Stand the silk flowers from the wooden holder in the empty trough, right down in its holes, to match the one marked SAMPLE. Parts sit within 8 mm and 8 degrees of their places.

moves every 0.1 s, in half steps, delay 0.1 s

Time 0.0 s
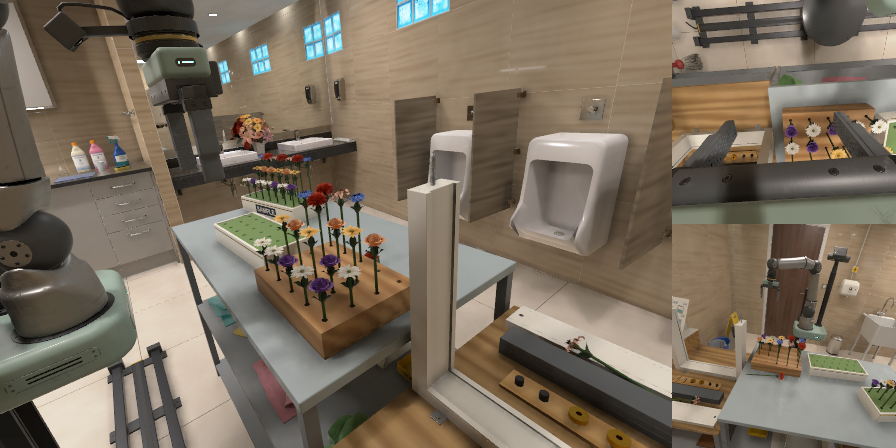C520 R458516351500600500441500581110e375451386

hold
B500498500
B500493500
B500486500
B499478500
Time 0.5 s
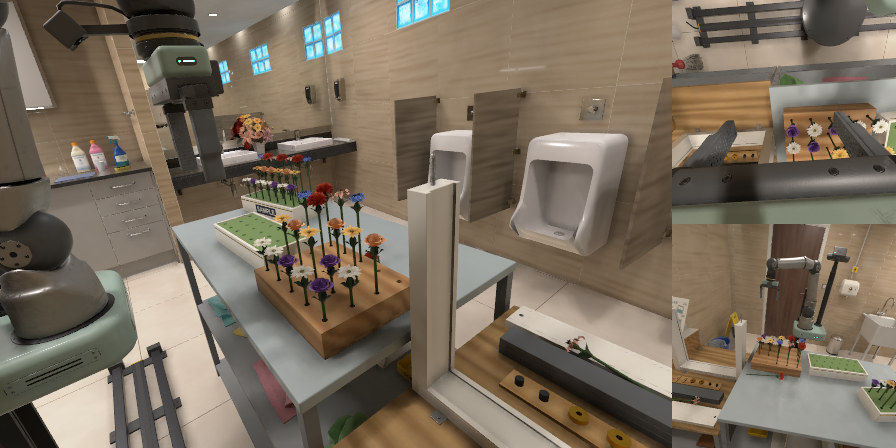C520 R460516349500600500441500581110e376451383

B499471500
B500465500
B499459499
B499453499
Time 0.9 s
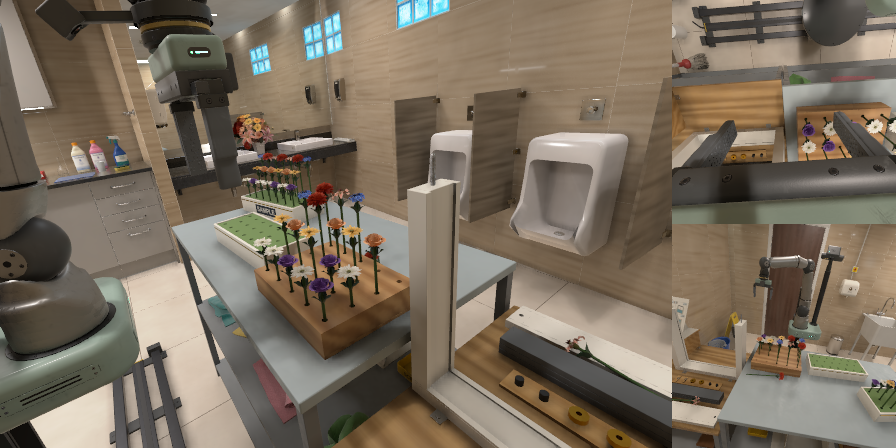C520 R468516337500600500441500581110e385451371

B500448500
B499444500
B498440500
B499436499
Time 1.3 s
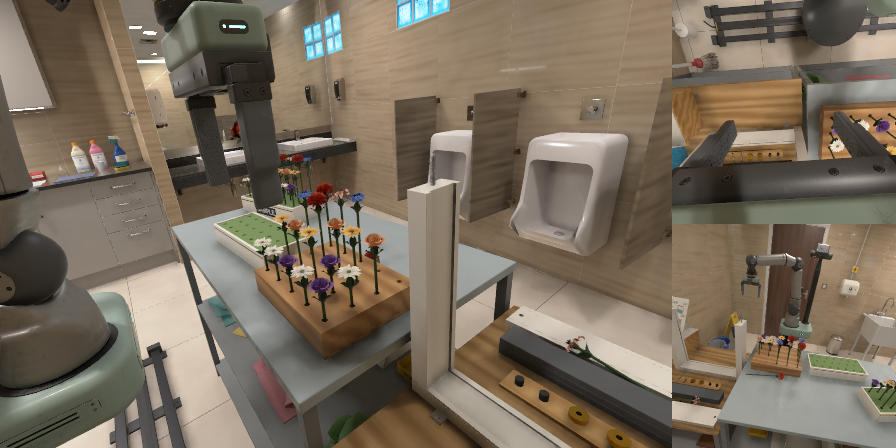C520 R482516316500600500441500581110e399451351

B500433499
B499431500
B498430500
B499430499
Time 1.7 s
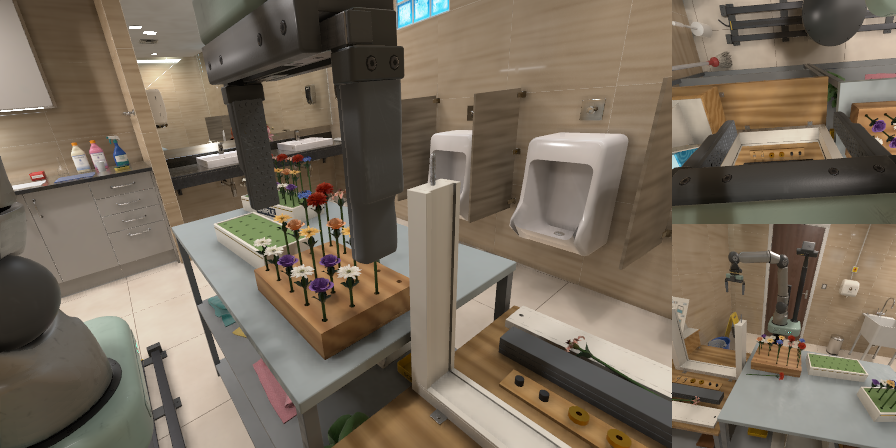C520 R500516291500600500441500581110e417451326

B499430499
B499431500
B500433500
B499435500
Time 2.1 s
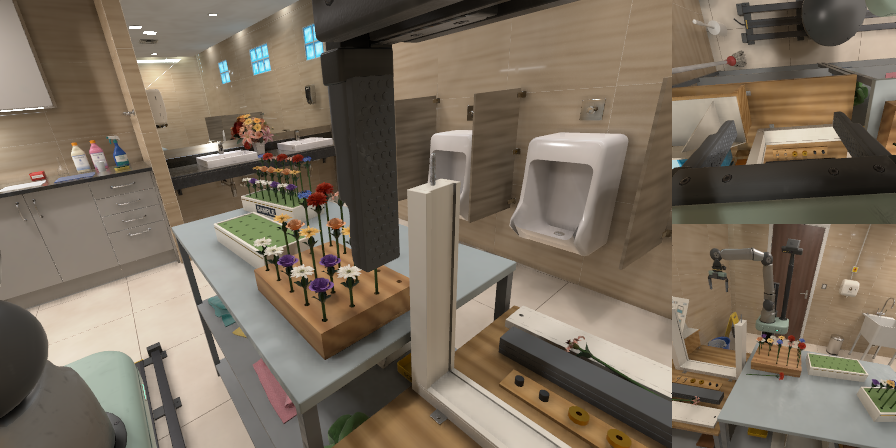C520 R518516266500600500441500581110e435451301

B499438499
B499442499
B499446500
B500451500
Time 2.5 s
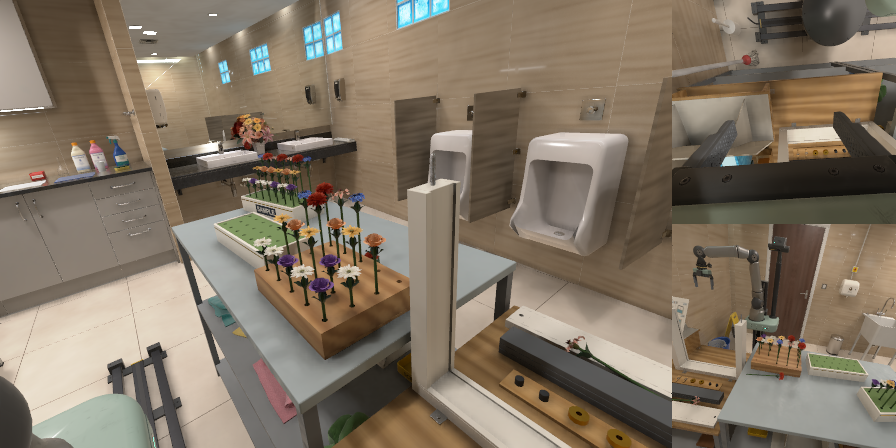C520 R533516244500600500441500581110e450451279

B499457500
B499463500
B500469500
B500475499
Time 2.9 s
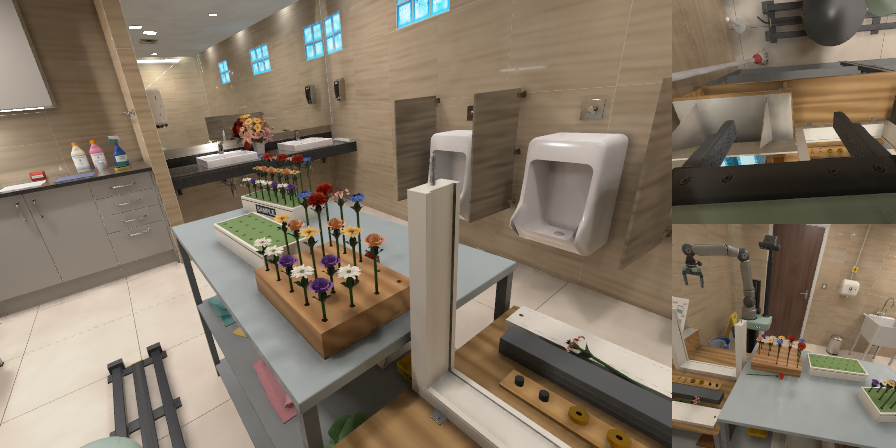C520 R543516230500600500441500581110e460451265

B500482499
B500489500
hold
hold
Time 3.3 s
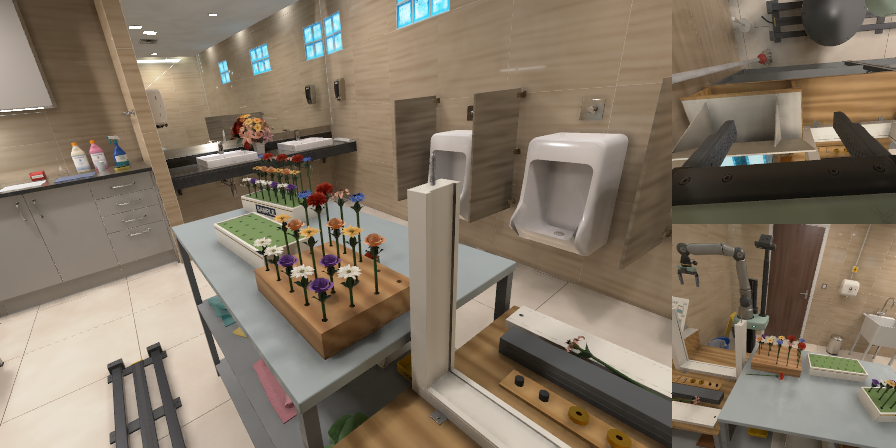C520 R546516225500600500442500581110e463451260

hold
hold
Re500508500
R500498500e500516500
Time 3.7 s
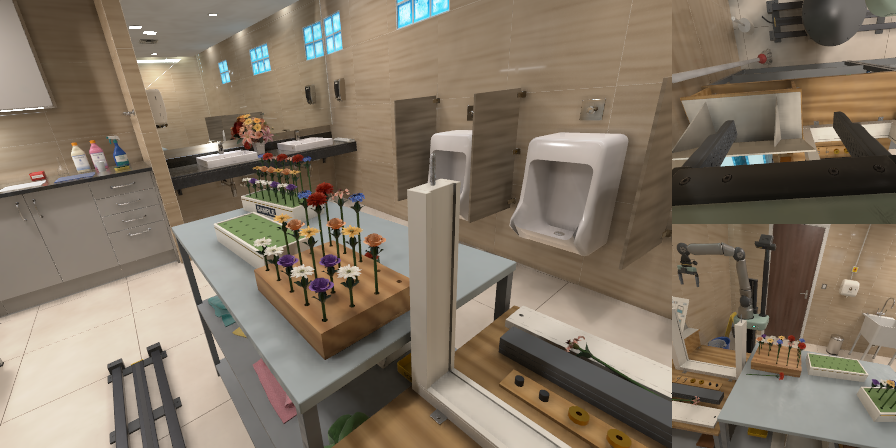C520 R546516226500600500442500581110e463451261

Re498522500
Re498528498
Re500534498
Re500538500
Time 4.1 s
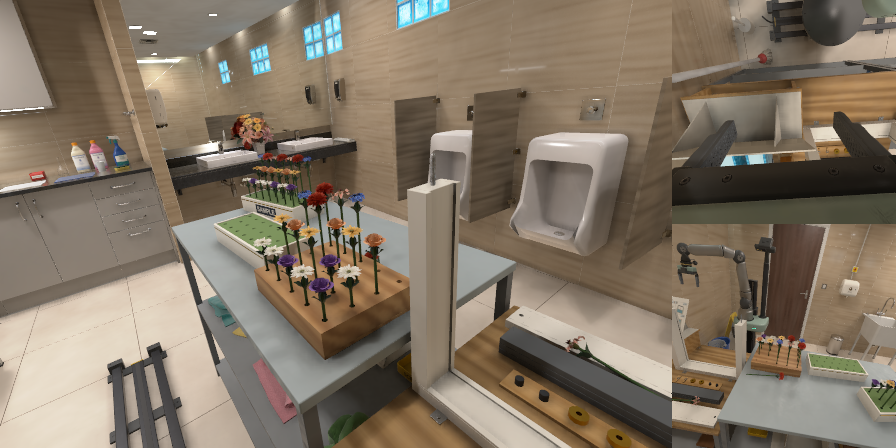C520 R546516226500600500442500581110e463457260

Re502540502
Re504540502
Re504540500
Re504538500
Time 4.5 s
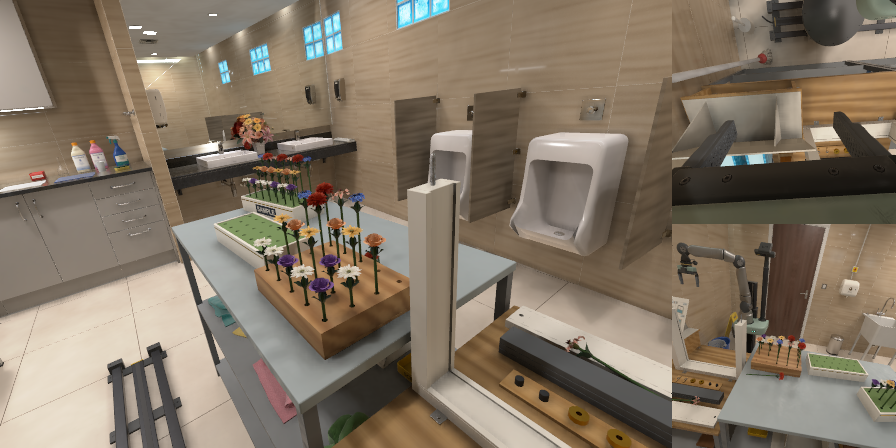C520 R546516226500600500442500581110e463466260

Re506534501
Re506530501
R500502500e504524500
Re502516500
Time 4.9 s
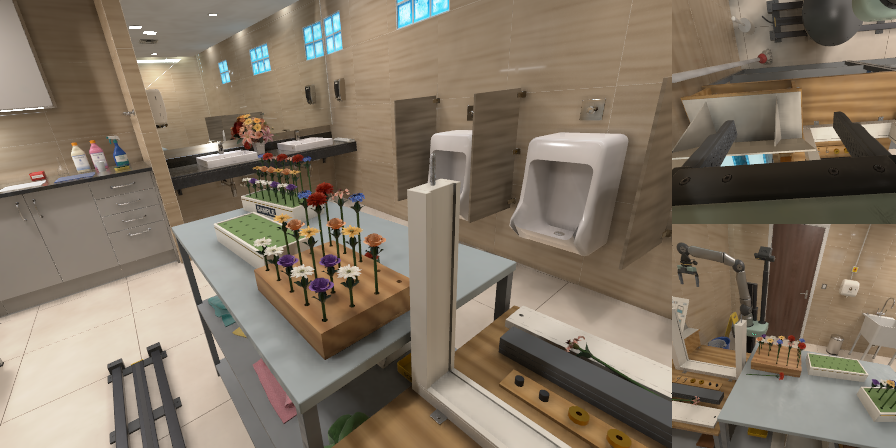C520 R546516226500600500441500581110e464473261

R500502500
hold
hold
R504508518502496498460
R509514537503492494460
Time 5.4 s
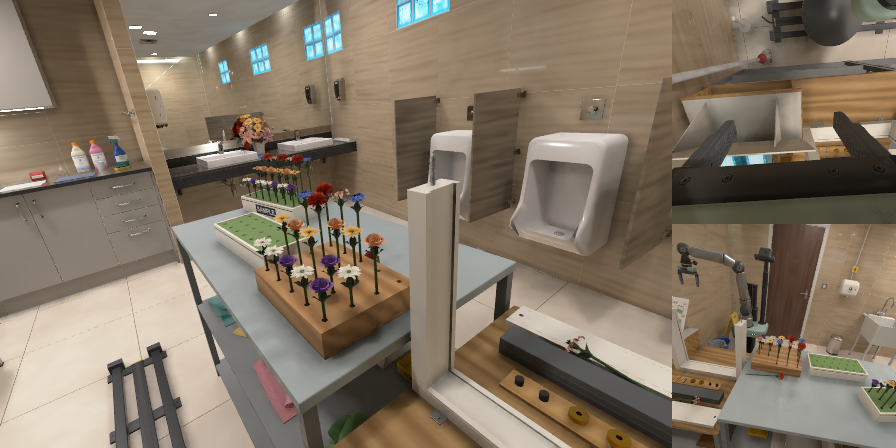C520 R546516226500600500441500581110e464473261

R516524565505486490460
R521534586507480487460
R525538600507478485460
R525538602505478486478
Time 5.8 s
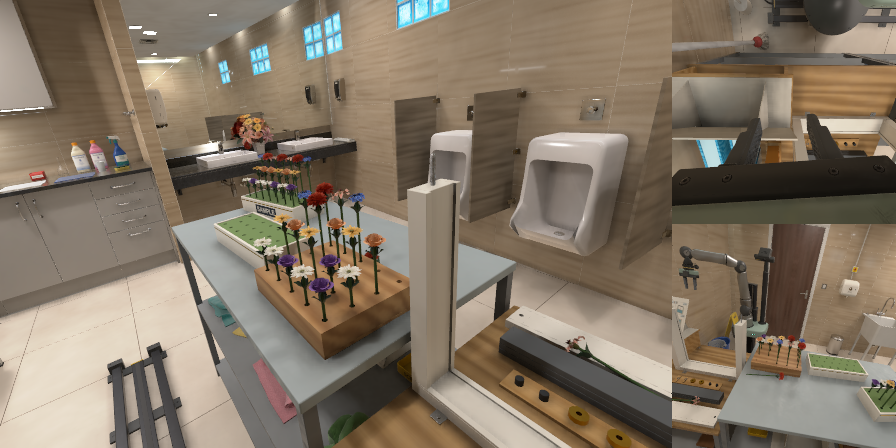C520 R550522242508600505432502573025e458472261

R523536602505478484500
R523538604505478484500
R523538602505478486500
R525538602503478488500
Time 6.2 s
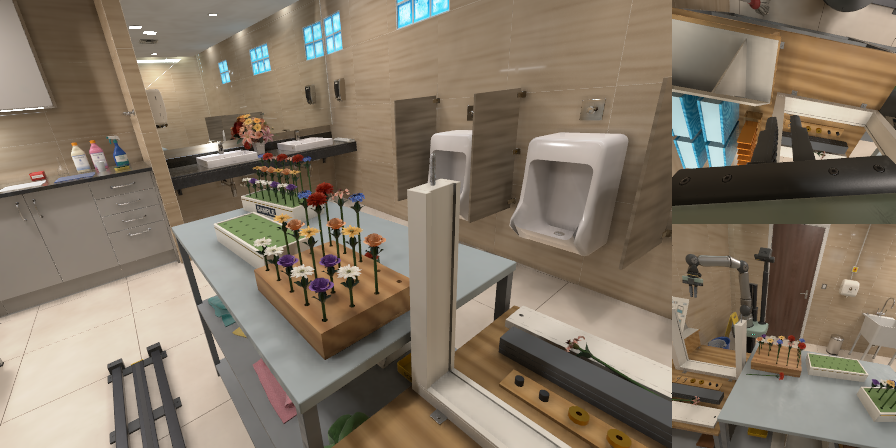C520 R556531265518598510421508561014e455472261

R525538602501478486500
R523538602501478486500
R521538603501478488500
R523538602501478488500
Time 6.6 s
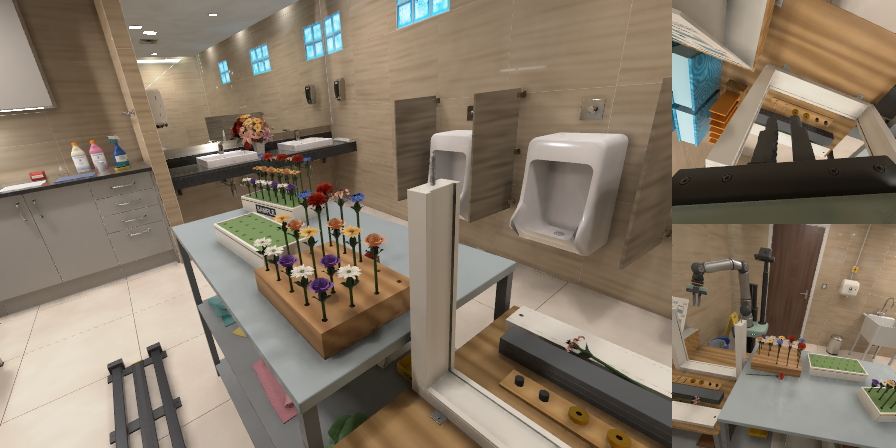C520 R561539288525596514413516546014e458473265

R523538602499478488500
R523538600497478488500
R525540600497478488500
R528544598497478488500
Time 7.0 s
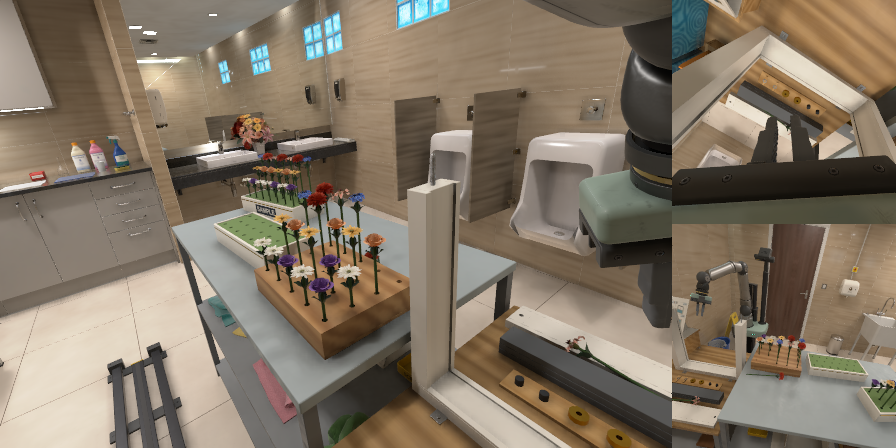C520 R566548310531593517408525531014e465474273

R532550594497478488500
R534554589497478488500
R539558583495478488500
R545564578495478490500
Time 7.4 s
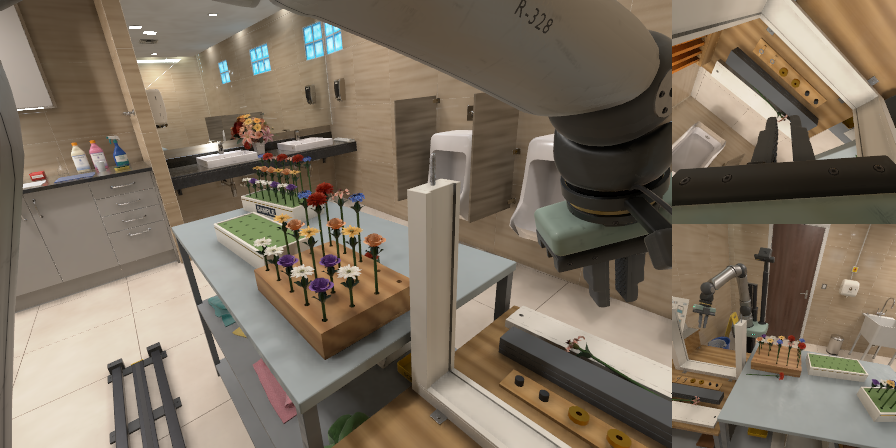C520 R574559331535591520407533514014e476479284

R548568572495478490500
R550572564493478491500
R553576558493480491500
R557580553493480491500
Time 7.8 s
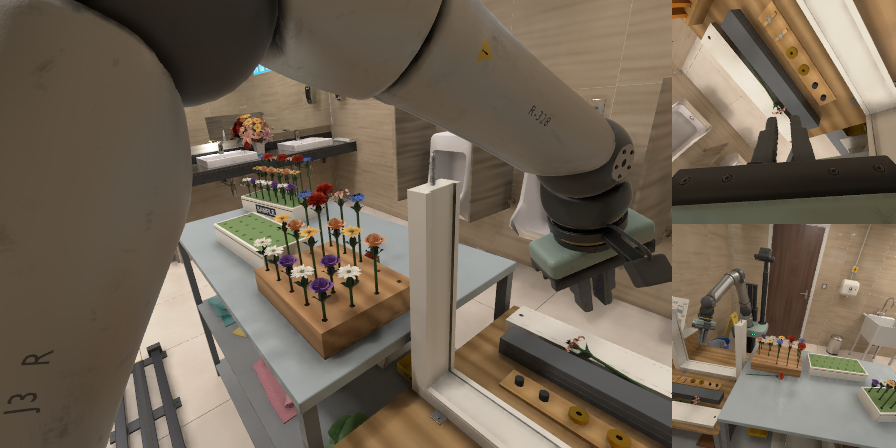C520 R584575347538590522408539496014e490489295

R558580549493480493500e562566549
R558580547493480493500
R558580547491480493500
R560580547491480493500
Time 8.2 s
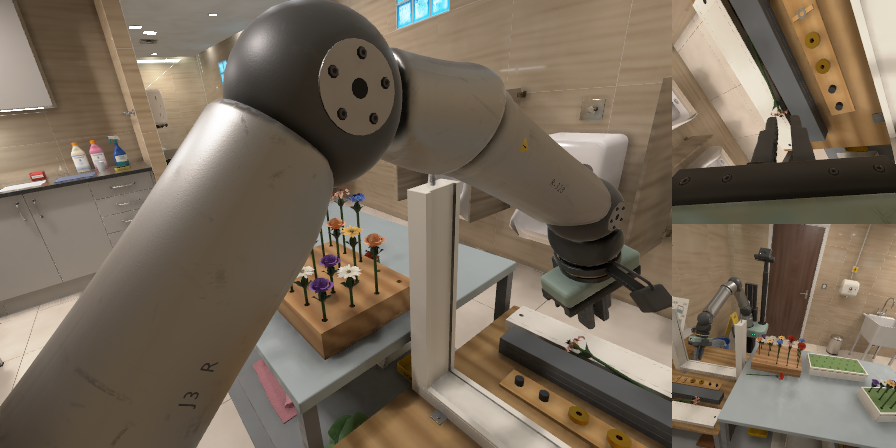C520 R597593358539589523412543479014e504505305

R558582547491480493500
R558580547491480493500
R556578545491480493500
R549574538494482495500
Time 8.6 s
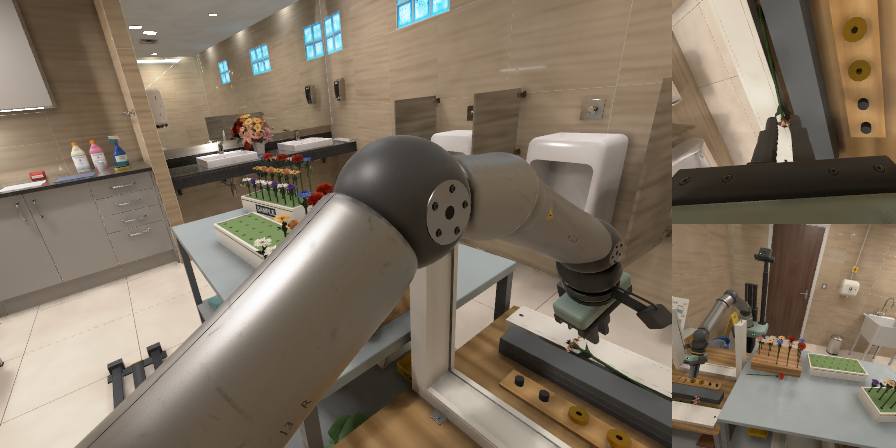C520 R609611369539589522419545463014e516527313

R534560525496488496500
R519544510
R506520501
R502506498
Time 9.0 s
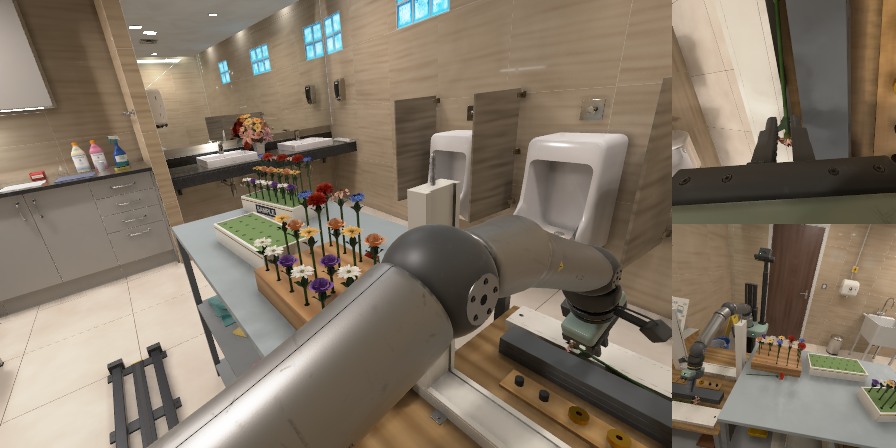C520 R615623374539589523423545456014e521539315

hold
hold
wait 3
R502500500
hold
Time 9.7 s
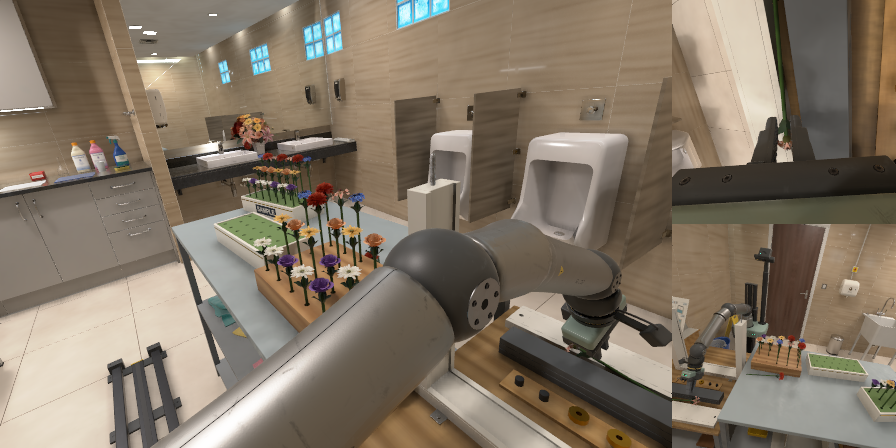C520 R615623374540589523423546456014e521539315

hold
hold
R504512502
R508524505
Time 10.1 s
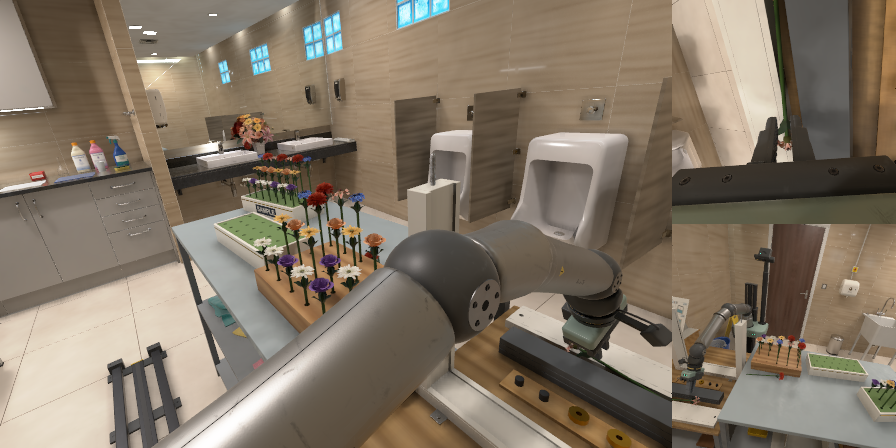C520 R616624374540589523423546456014e521540315

R513530507
R513530507
R511528507
R510526505
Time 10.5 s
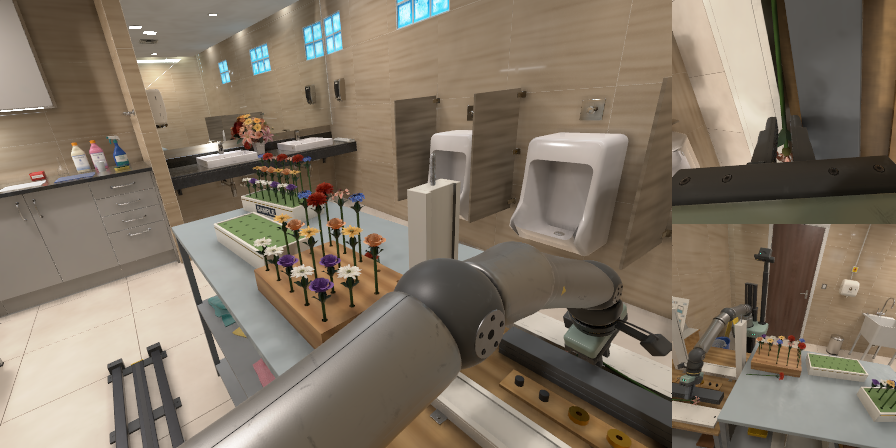C520 R618630376539589523423545456014e523549315

R510522505
R508518505
hold
R502502500
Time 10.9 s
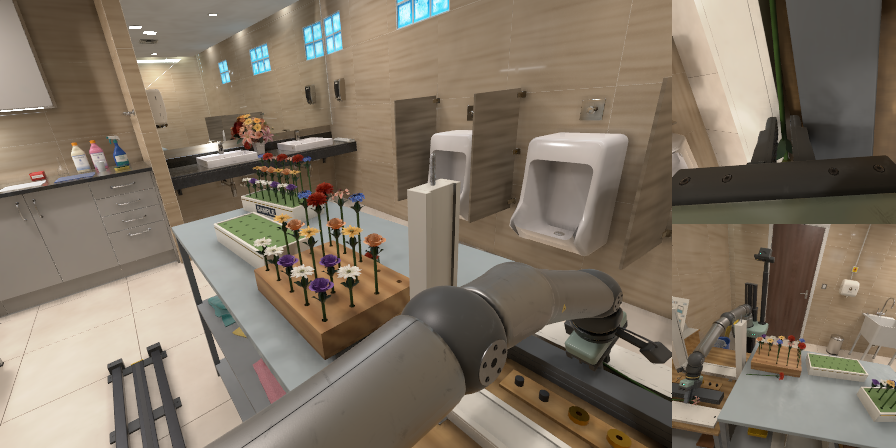C520 R620634377539589523423545456014e524556316

R502502500500500498486
hold
hold
hold
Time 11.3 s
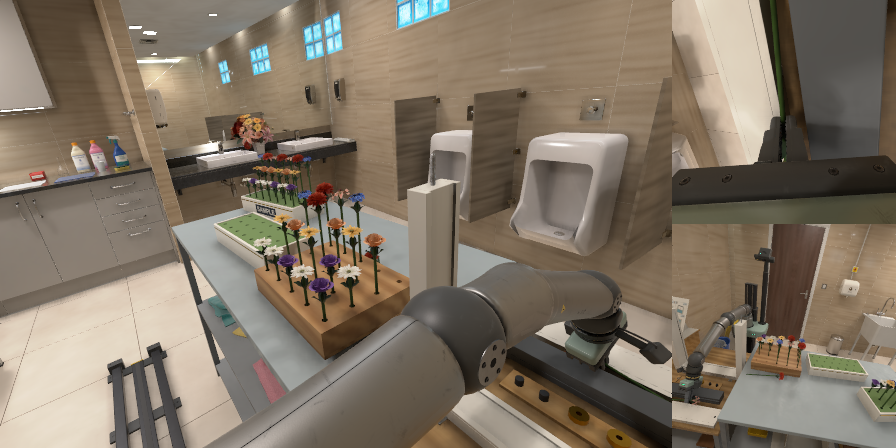C520 R620634377540589523423546456005e524555316

hold
R500502500500500500500
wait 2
R496484498500502502500
R492464497502504502500
R481434494506510501500
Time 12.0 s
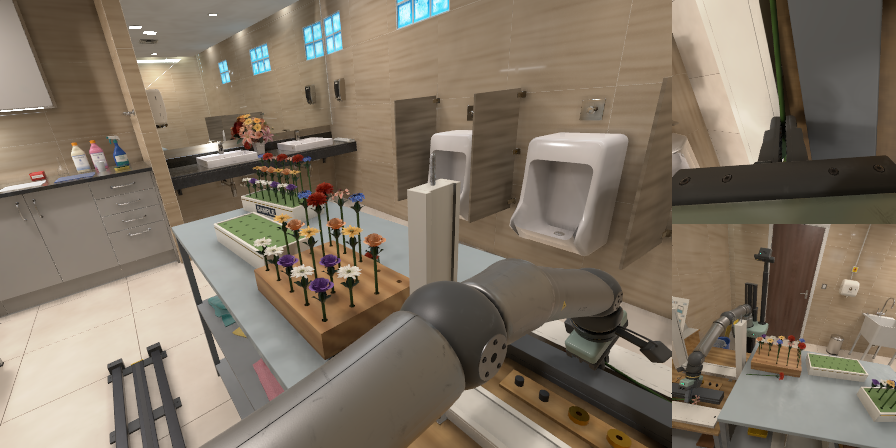C520 R619630376540589523422546458005e523551316

R471412490508518503500
R463400487508522505500
R460402483511522507500
R458402481511524507500
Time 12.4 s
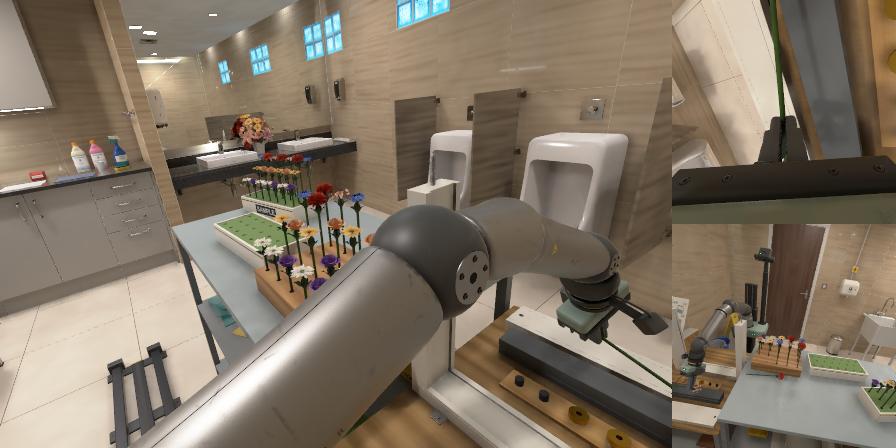C520 R612610374541588524415546474005e516527313

R456402482511526507500
R454402484513526509500e445420489
R454402482513526509500e445426487
R452402484513526507500
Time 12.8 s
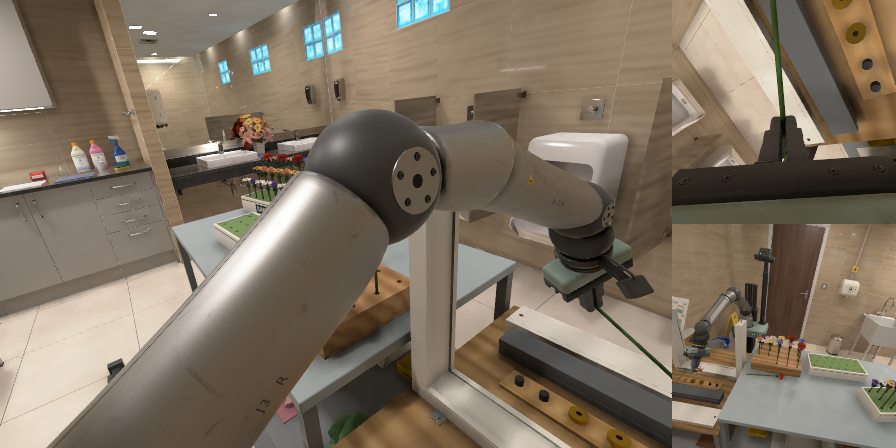C520 R602588369541588524410543496005e504509310

R452404484513526507500
R450406484513526507500
R447408486513526507500
R443408487512524505500
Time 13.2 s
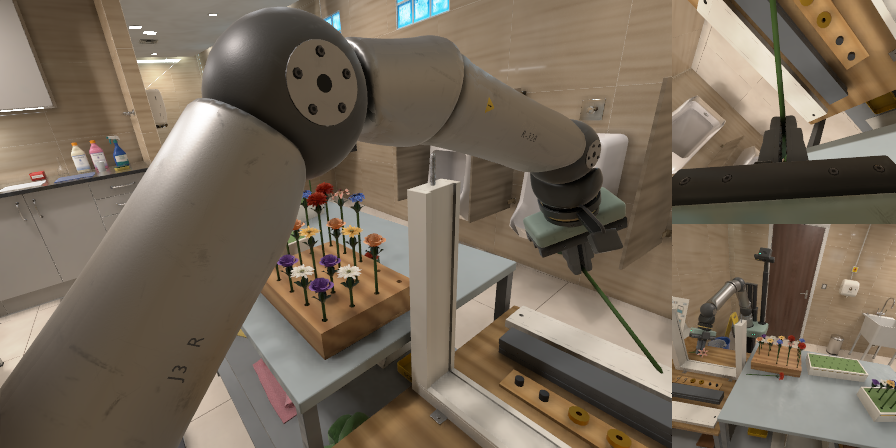C520 R591567366542587525409538518005e491495305

R441410487512524503500
R437414489514524503500
R435416489514522503500
R431418490514520503500
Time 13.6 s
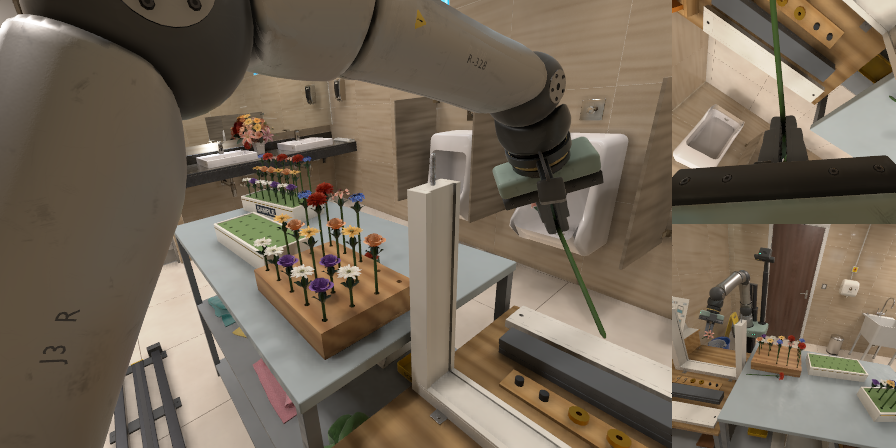C520 R577547364545585527414533538005e476484297

R427422494514520503500
R423426496514520501500
R421428497516518499500
R416432499516516499500
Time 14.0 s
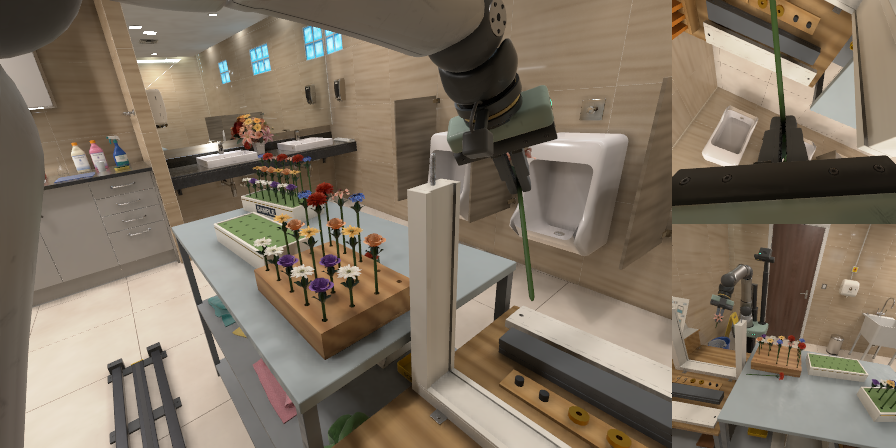C520 R560530363549582530421528554005e462476286

R414436501516514499500
R412440507516512497500
R411444512518512496500
R409448520520512494500
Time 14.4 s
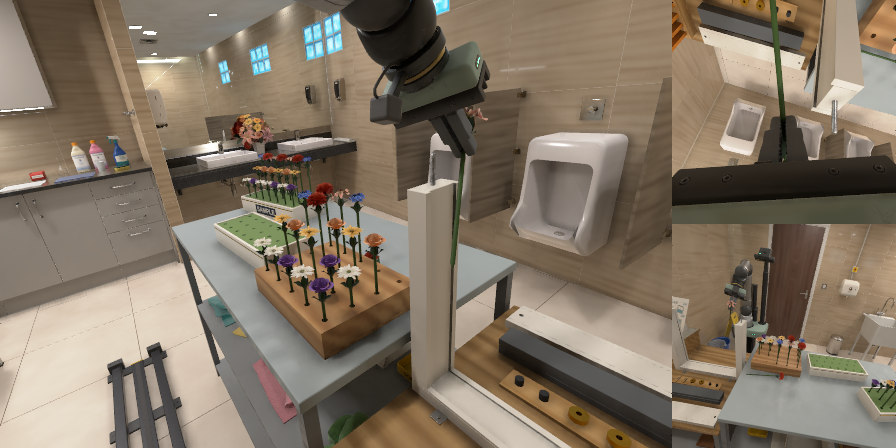C520 R540517364555576535428522565005e453473272

R408452530520510494500
R409458540521508492500
R410466548521506490500
R413472558521504488500
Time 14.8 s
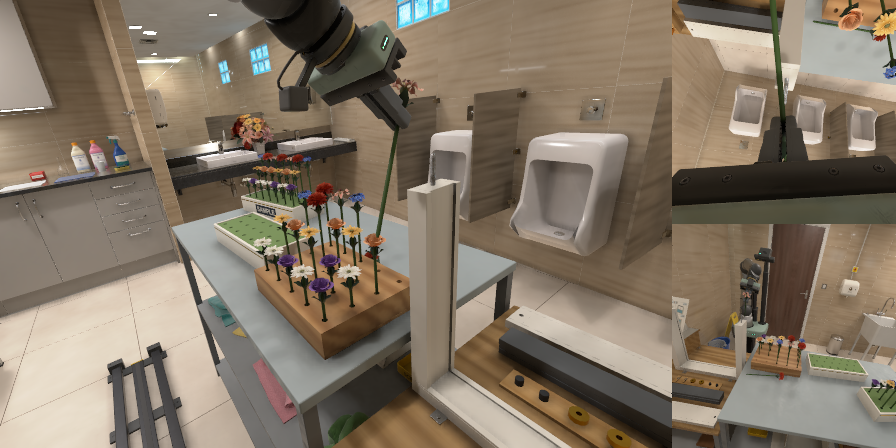C520 R520507372562566543433515573005e449472264

R415480565521502488500
R420490573521500486500
R422494577521498484500
R424496579523498484500
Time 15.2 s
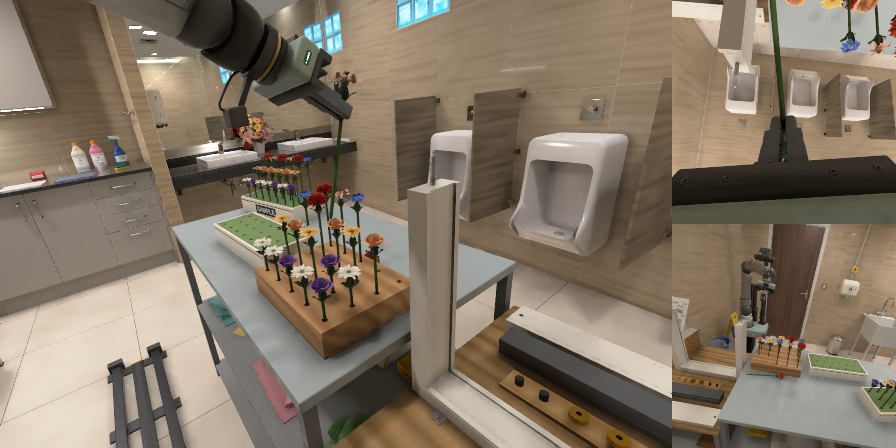C520 R502504388569552551435511575005e447472269

R427496581523500486500
R429496582521500486500
R429498582521500486500
R433498580523502486500
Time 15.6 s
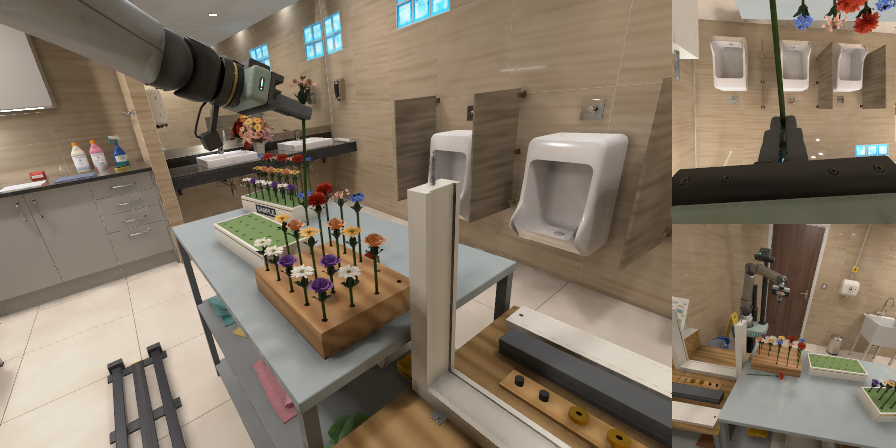C520 R486503407573535558436506577005e446474282

R438498576523502488500e476520572
R453500560517500491500
R469498537509500493500
R487498517506500497500
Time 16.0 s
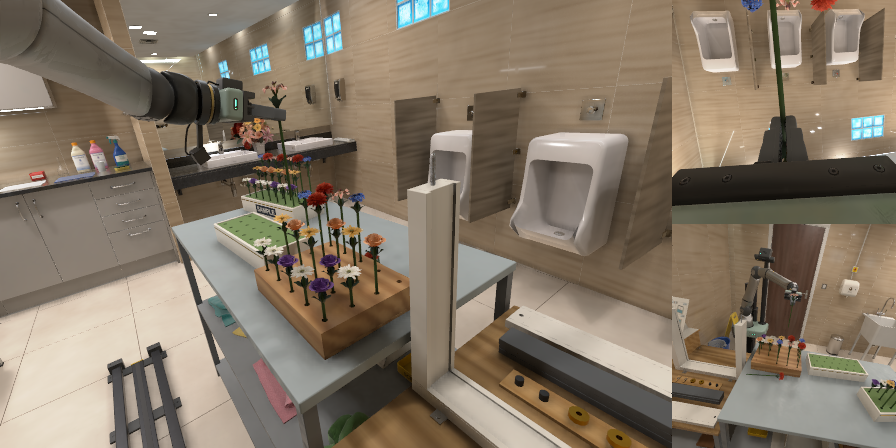C520 R475503420576522561437500578005e442478295

hold
hold
hold
hold
hold
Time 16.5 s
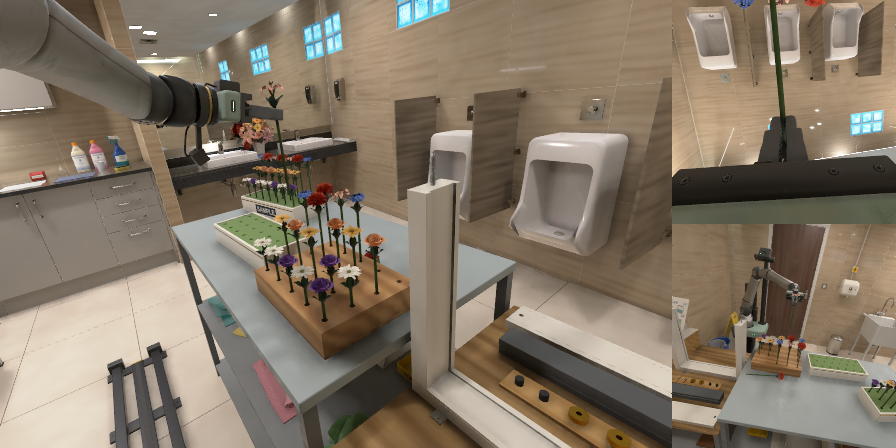C520 R474503420576521562437500578005e442478295

B500502500
B500508500
R500502500 B500518500
B500528500
B500537500
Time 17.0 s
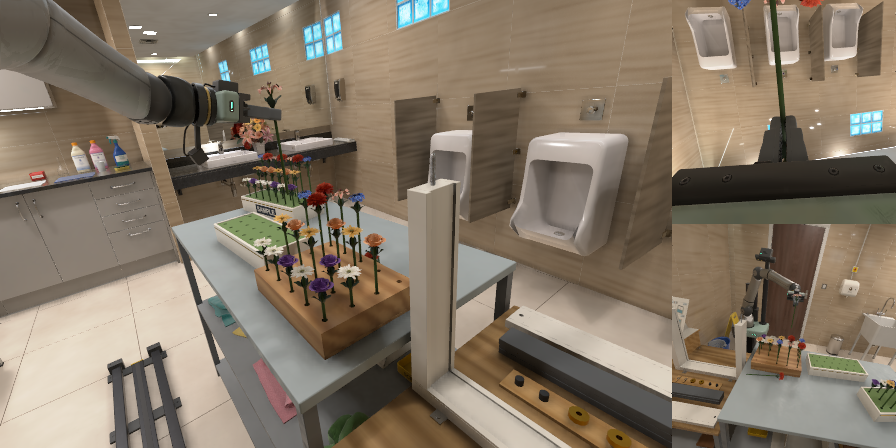C520 R471503424576521562437500578005e438478301

B501544500
B501551500
B500557499
B501562499
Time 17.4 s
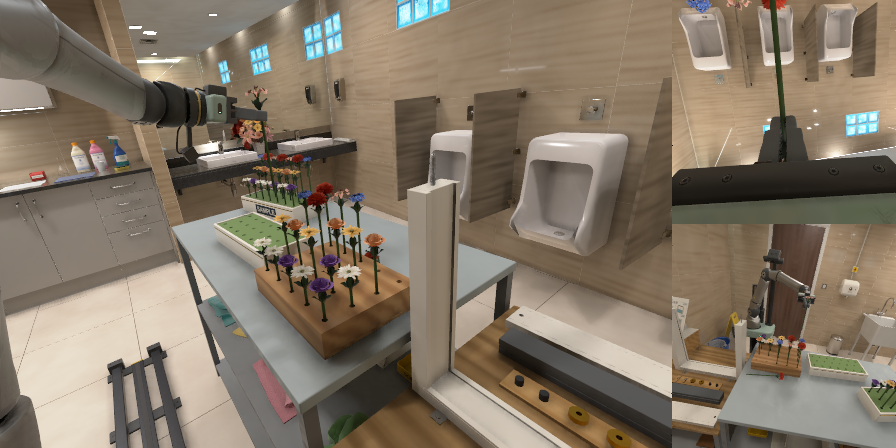C520 R460503441576521562437500578005e425478319

B501565500
B500567500
B501567500
B501566500
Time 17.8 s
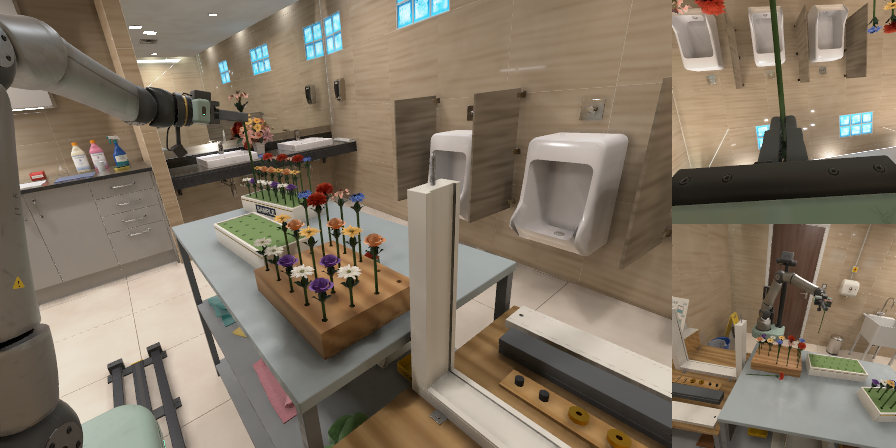C520 R443503465576521562437500578005e408478343

B500564499
B500561499
B501556500
B501549500
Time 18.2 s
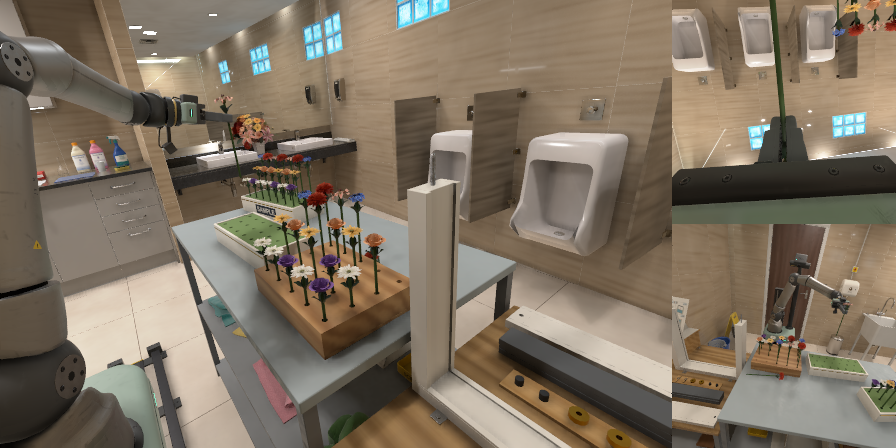C520 R427503488576521561437500578005e392478366

B500542500
B500535500
B500526500
B500517500
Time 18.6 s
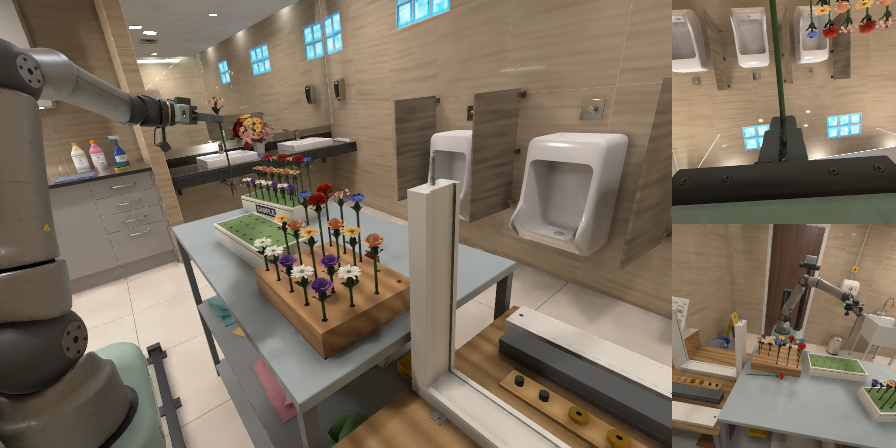C520 R416503503576521561437500578005e383478379

B500508500
hold
hold
hold
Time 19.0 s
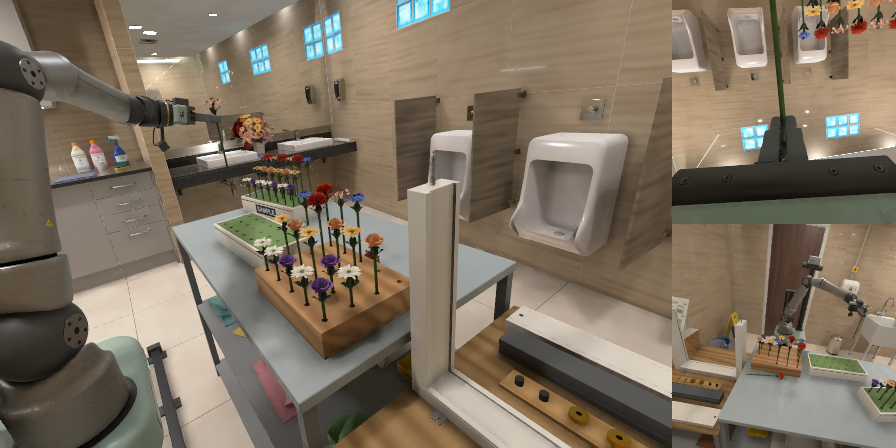C520 R415503505576521561437500578005e382478380

hold
R506512503
R513528511
R524552520
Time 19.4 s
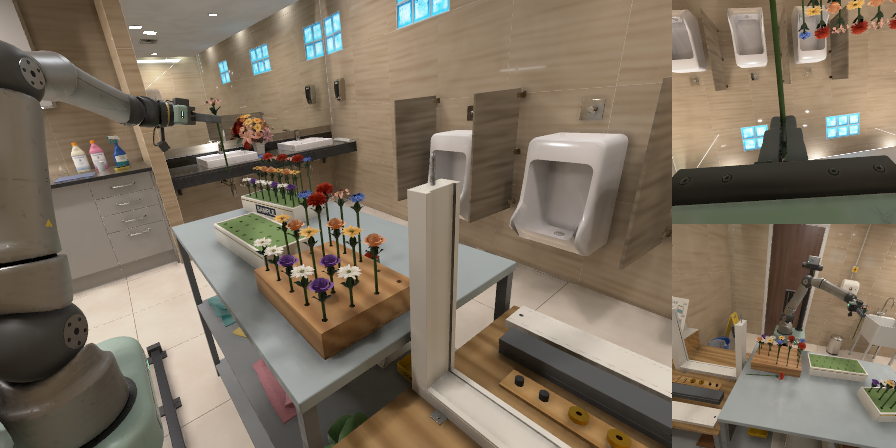C520 R416505506576521561437500578005e382479382

R532570525
R537580529
R537584529498500500500
R539586529
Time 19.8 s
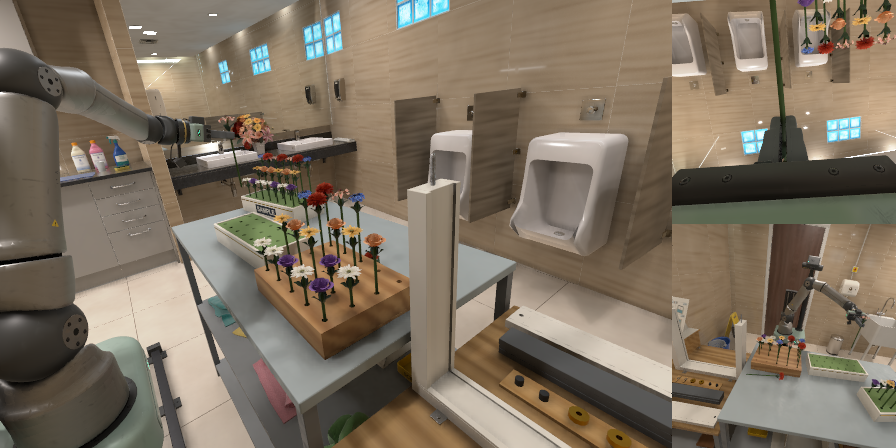C520 R423520512576521561437500578005e383482390

R539586529
R530586524500498502500
R521584516
R511564507
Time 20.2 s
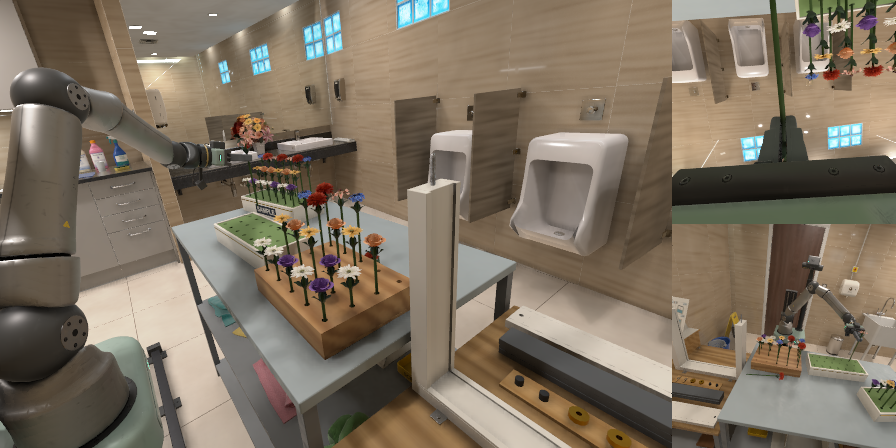C520 R430540517576522561437500578005e384488400

R502540502
R500516500
R500506500
hold
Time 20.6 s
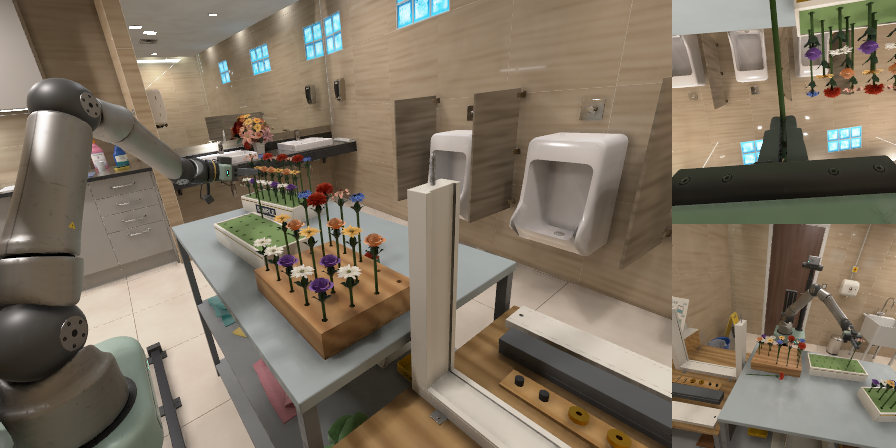C520 R431547518576522562437500578005e384490403

hold
R500512498
R500526498
R500536498
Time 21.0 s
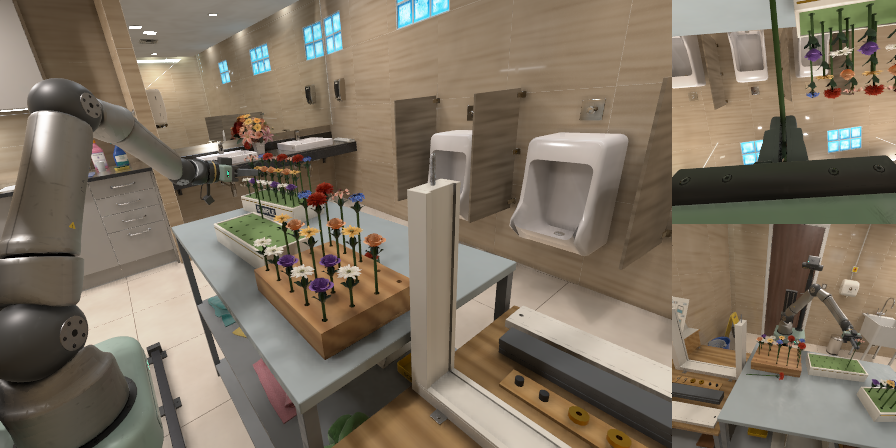C520 R431549517576522562437500578005e384491404

R500542500
R500546500
R500544500
R500532500
